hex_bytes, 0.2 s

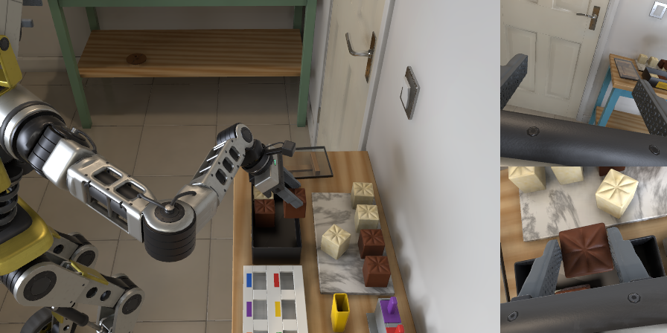R 105 866 843, 65 76 1, 1 0 -100, 49. L -591 670 1340, 99 7 8, 8 1 -100, 110. Base. Camera 1811, 0 68 73, 100 0 0

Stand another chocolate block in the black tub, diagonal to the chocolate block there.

75D8767DA8197FA7E0952800800800800800800000800800800
